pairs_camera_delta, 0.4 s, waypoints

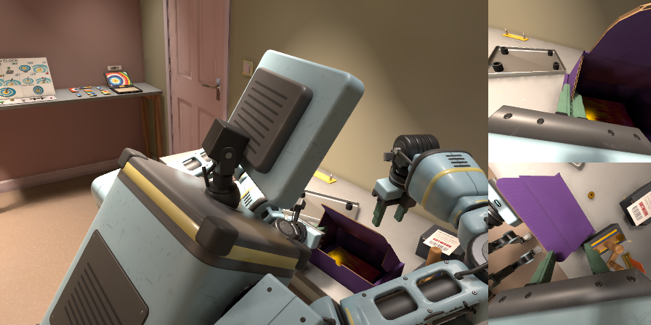R 362 141 867, -4 80 59, 95 -15 26, 56. L 242 206 1062, 73 6 69, 63 35 -69, 2. Base. Camera 700, 5 -91 -40

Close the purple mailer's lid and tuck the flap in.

R: position x=-49 y=-17 z=+78 rotation rx=-13.3 ry=-20.5 rz=-6.1 | L: position x=+0 y=+0 z=+0 rotation rx=+0.1 ry=+0.0 rz=-0.2 grip=-2 | base forward=+0 left=+0 turn_left=+0.0
